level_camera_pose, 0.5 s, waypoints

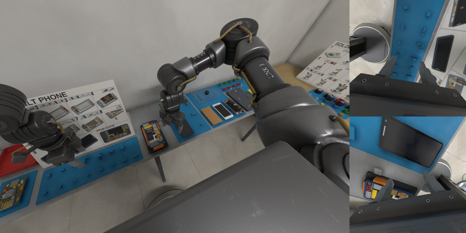R -13 504 348, 0 100 0, 87 0 -49, 79. L -372 458 174, 0 100 0, -42 0 91, 60. Base. Camera 563, 0 77 64, 100 0 0
R497626337500600500587500451079 L407614294500600500458500591060 B500500500

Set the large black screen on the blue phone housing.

R509626348500600500596500528079
